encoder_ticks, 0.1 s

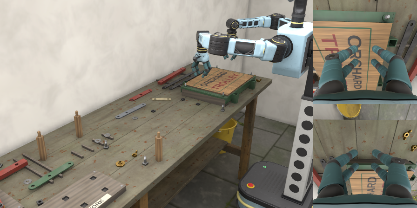R joints 92 46 -92 98 -89 90 50, 496 -195 946, 0 0 -100, -100 -2 0, 31, tips 19 -23 131, 19 24 131, -19 23 131, -19 -23 131. L joints 102 46 -104 99 -83 83 53, 492 194 943, 1 -1 -100, 100 2 1, 31, tips 19 24 131, 19 -23 131, -19 -23 131, -19 23 131. Torso joints 673. Base. Camera -390 1775 1593, 55 -72 -42, -80 -60 -1
3096,2577,1006,3159,1037,3069,2616,31,19,-23,131,19,24,131,-19,23,131,-19,-23,131,3204,2569,866,3175,1103,2989,2651,31,19,24,131,19,-23,131,-19,-23,131,-19,23,131,673,0,0,2048

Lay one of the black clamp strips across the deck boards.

3094,2582,1006,3160,1037,3067,2613,31,19,-23,132,19,24,131,-19,23,131,-19,-23,131,3205,2564,866,3174,1103,2991,2655,30,19,24,131,19,-23,132,-19,-23,131,-19,23,131,673,-2,41,2052
